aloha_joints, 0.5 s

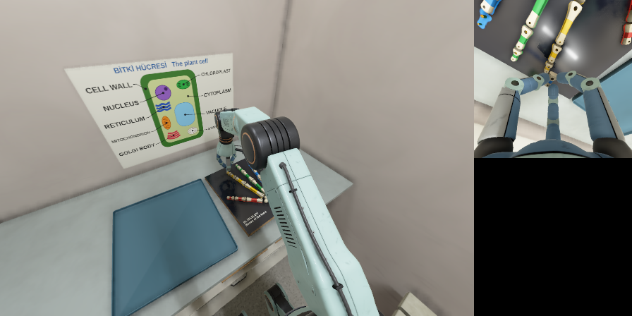R joints 11 40 63 3 66 -112, 598 -117 86, 1 0 -100, -17 99 0, 12, tips 0 -15 146, 14 7 146, -10 6 144. Torso joints 165. Base. Camera 52 165 646, 65 -41 -64, -53 -85 0
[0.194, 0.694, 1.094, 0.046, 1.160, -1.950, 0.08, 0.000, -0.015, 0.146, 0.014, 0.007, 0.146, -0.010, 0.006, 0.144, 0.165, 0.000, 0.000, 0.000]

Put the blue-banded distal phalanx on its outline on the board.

[0.370, 0.861, 0.828, 0.072, 1.270, -1.906, 0.00, 0.000, -0.011, 0.145, 0.012, 0.005, 0.145, -0.010, 0.005, 0.144, 0.165, 0.000, 0.000, 0.000]
